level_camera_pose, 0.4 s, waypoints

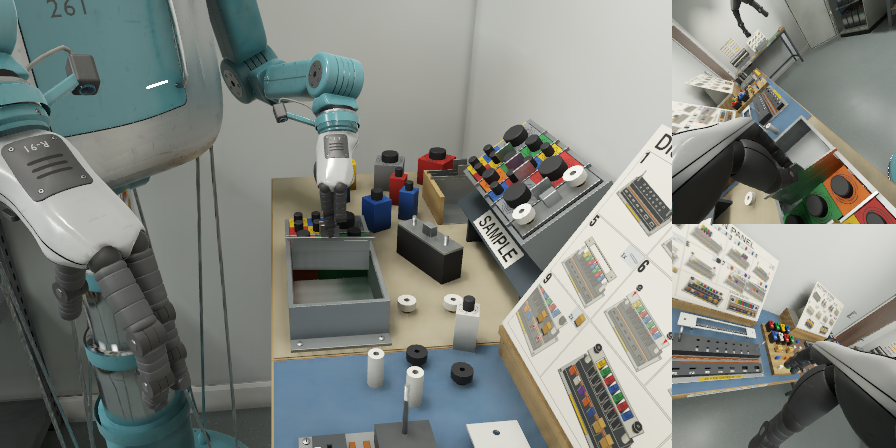R -147 240 302, 0 100 0, 77 0 -64, 96, tips 15 -12 123, 21 106 124, 4 106 125. L -11 401 763, -1 100 0, -9 0 100, 0, tips 15 -38 124, 16 -52 126, 6 -44 64. Base. Camera 512, 0 46 89, 100 1 0
R463560325500600500577500436096t500500500i500500500m500500500 L497600441499600500491500600000t500500500i500500500m500500500 B500500500

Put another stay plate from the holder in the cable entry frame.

L497604443499600500477500597000t502493498i501507497
